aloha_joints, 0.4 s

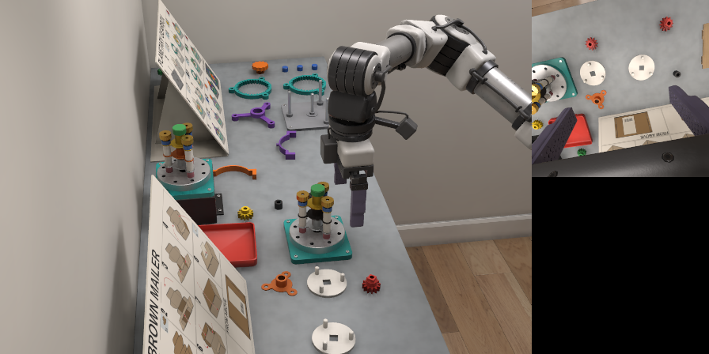R joints 60 111 -70 107 -64 102 -126, 667 -8 1063, 0 0 -100, 0 100 0, 110. Torso joints 580. Base. Camera 900 930 1740, -9 -83 -55, -99 12 -3
[1.047, 1.930, -1.218, 1.875, -1.112, 1.774, -2.201, 1.00, 0.580, 0.000, 0.000, 0.000]

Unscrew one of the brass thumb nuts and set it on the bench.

[1.112, 1.935, -1.223, 1.880, -1.102, 1.776, -2.108, 1.00, 0.580, 0.000, 0.000, 0.000]
